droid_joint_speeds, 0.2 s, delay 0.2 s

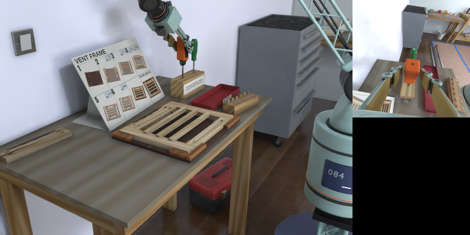R joints 72 33 93 -44 77 128, 43 -755 240, -71 1 -70, 1 100 0, 65. Torso joints 23. Camera 1458 133 627, -77 -50 -40, -54 84 -1

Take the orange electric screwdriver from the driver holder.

[0.00, 0.01, -0.01, 0.00, 0.01, 0.00, 0.86, 0.000]
